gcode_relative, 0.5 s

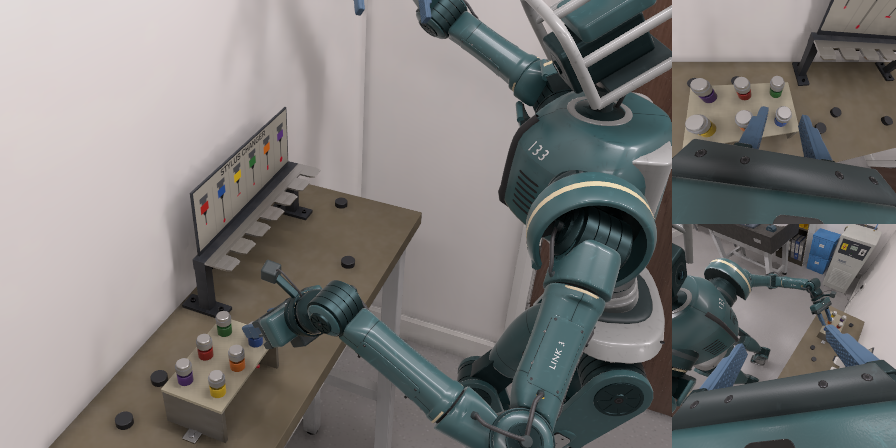R 377 -80 532, -21 77 -61, 89 41 21, 110. L 535 284 138, 63 -44 -63, -57 -82 0, 44. Base. Camera 285 1154 982, 12 -80 -59, -99 -15 1

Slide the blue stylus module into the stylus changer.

T2 G91 G1 X14.2 Y-12.2 Z-18.9
